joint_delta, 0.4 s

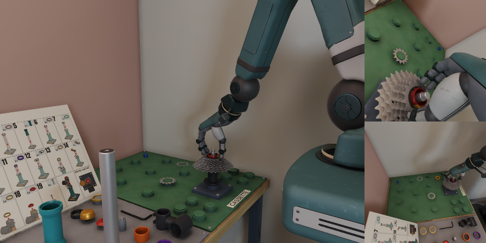R joints 19 14 143 -15 -13, 446 -124 126, -1 -13 -99, 99 -15 1, 48, tips 15 15 124, 21 78 125, 4 78 126. Torso joints 646. Base. Camera 4 632 405, 58 -79 -20, -81 -59 -1

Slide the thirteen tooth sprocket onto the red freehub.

R500491500509500512t500493500i500507500m500508500 B500500500
